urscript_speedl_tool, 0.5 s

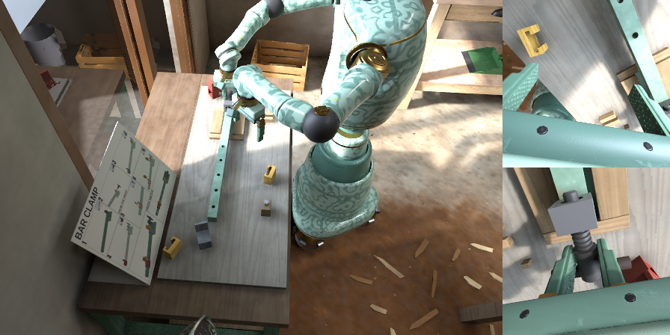R -80 1075 1194, -1 100 1, -100 -1 7, 26. L -7 972 935, 0 100 0, -65 0 76, 110. Base. Camera 1171, 0 79 62, 100 0 0

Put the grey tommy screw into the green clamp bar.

speedl(in_tool([0.001, -0.001, -0.002, 0.20, 0.00, 0.00]), a=5) # right
rq_move(217) # right
speedl(in_tool([0.000, 0.000, 0.000, 0.00, 0.00, 0.00]), a=5) # left
rq_move(0) # left
set_base([0.000, 0.000, 0.000])
